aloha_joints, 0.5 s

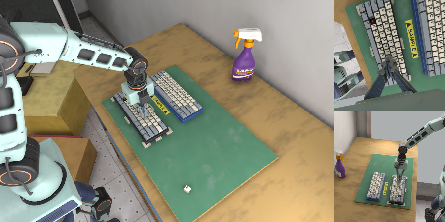R joints 16 17 23 118 1 45 -84, 439 62 1037, 1 13 -99, 100 -1 0, 0. Torso joints 420. Base. Camera 243 -511 1754, 30 56 -77, 83 -55 -8
[0.284, 0.297, 0.400, 2.055, 0.016, 0.794, -1.472, 0.00, 0.420, 0.000, 0.000, 0.000]

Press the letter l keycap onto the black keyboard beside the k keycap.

[0.282, 0.349, 0.394, 2.074, 0.010, 0.730, -1.479, 0.00, 0.419, 0.000, 0.000, 0.000]
